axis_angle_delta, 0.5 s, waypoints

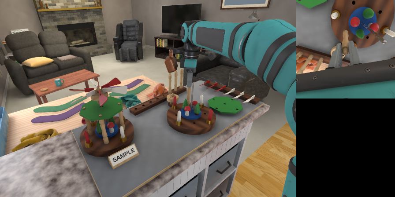R 564 -367 1030, 0 0 -100, -50 87 0, 16. Camera 177 256 1350, 64 -60 -48, -70 -71 -5

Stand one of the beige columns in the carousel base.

position: 0.1 0.1 -1.3; rotation: -0.89 -0.45 -0.01 0.4; gripper: 0.9
